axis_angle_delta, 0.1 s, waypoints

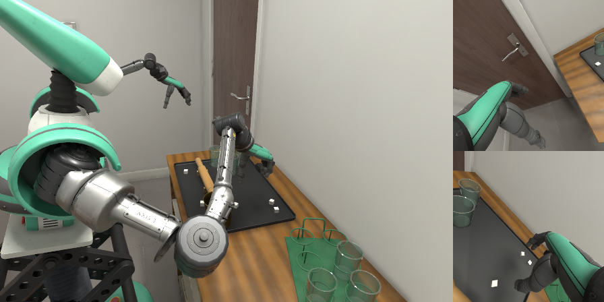R 553 -165 940, 0 0 -100, 100 5 0, 76, tips 15 1 124, 24 93 126, 7 93 125, -10 40 66, -22 39 59. L 504 416 1022, 0 0 -100, -100 -7 0, 96, tips 15 12 123, 21 -104 125, 4 -107 126, -13 -107 122, -28 -103 103. Base. Camera 117 -775 1387, 43 79 -44, 88 -47 2

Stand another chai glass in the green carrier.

right position: 1.0 5.7 0.0; rotation: 0.00 -0.10 1.00 1.8; gripper: 7.6; thumb: 0.0 0.0 0.0; index: 0.0 0.0 0.0; middle: 0.0 0.0 0.0; ring: 0.0 0.0 0.0; little: 0.0 0.0 0.0
left position: -0.1 -0.1 0.0; rotation: 0.71 0.52 -0.46 0.2; thumb: 0.0 -0.1 0.0; index: 0.0 -0.2 0.0; middle: 0.0 0.0 0.0; ring: 0.0 0.1 0.0; little: 0.0 -0.2 -0.1
base: 0.0 0.0 0.0
